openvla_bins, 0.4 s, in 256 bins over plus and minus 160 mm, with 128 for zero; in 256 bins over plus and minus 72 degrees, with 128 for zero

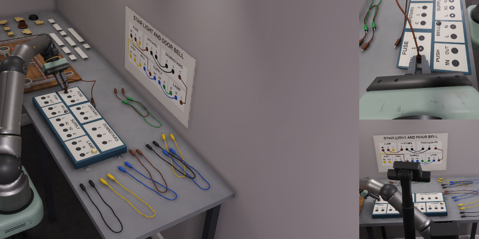R -530 -155 1997, 42 91 2, -73 35 -58, 11. Base. Camera 1168, 9 -80 -59

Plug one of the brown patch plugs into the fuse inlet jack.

127 138 135 128 128 128 0 128 128 128
